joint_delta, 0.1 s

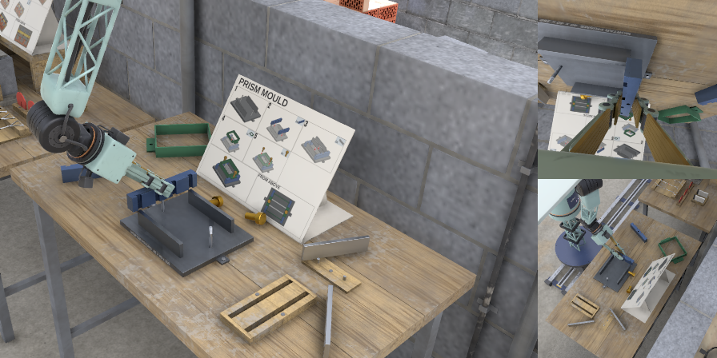R joints 27 62 140 -17 -67 -10, 678 -232 94, 72 -6 -69, 8 100 -1, 24. Torso joints 337. Base. Camera -119 -1275 912, 64 56 -52, 68 -73 5

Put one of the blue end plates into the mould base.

R501504500499495498476 B500500500
